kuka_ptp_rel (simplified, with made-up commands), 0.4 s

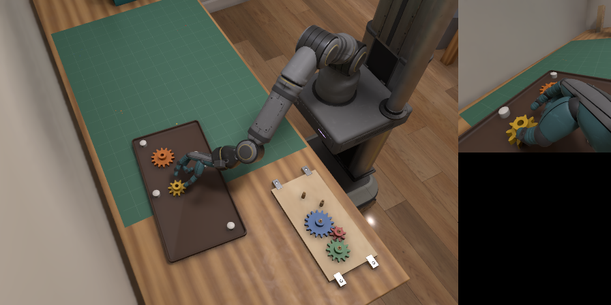R joints -23 44 -1 90 86 -43 12, 661 105 44, 79 20 -58, 24 -97 0, 21, tips 12 16 105, 13 63 105, 5 36 62. Torso joints 446. Base. Camera 784 670 1010, -24 -50 -83, -89 45 -1

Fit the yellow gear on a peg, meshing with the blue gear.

PTP_REL {A1 0.09, A2 3.35, A3 0.03, A4 -3.26, A5 -0.13, A6 0.03, A7 0.15}
GRIP(20.8)
